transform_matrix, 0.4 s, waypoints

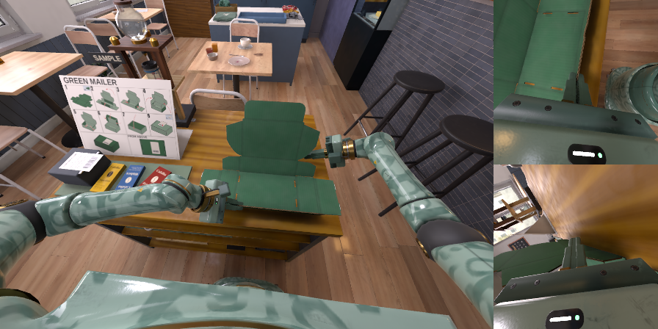R 579 -184 863, 16 85 -50, -25 -45 -86, 0. L 355 54 855, 24 -64 -73, -95 0 -32, 3. Base. Head 6 53. Camera 148 7 1345, 60 6 -80, 10 -100 0
right matrix: 0.956 -0.246 0.158 0.579 -0.258 -0.453 0.853 -0.184 -0.138 -0.857 -0.497 0.863; gripper: 0.000
left matrix: -0.207 -0.948 0.243 0.355 -0.769 0.004 -0.639 0.054 0.605 -0.319 -0.730 0.855; gripper: 0.003
base: 0.000 0.000 0.000
head: 0.099 0.920

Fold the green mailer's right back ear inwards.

right matrix: 0.988 -0.042 0.146 0.554 -0.140 -0.621 0.771 -0.196 0.058 -0.783 -0.620 0.839
left matrix: -0.201 -0.951 0.235 0.355 -0.767 0.004 -0.641 0.054 0.609 -0.309 -0.731 0.852; gripper: 0.000
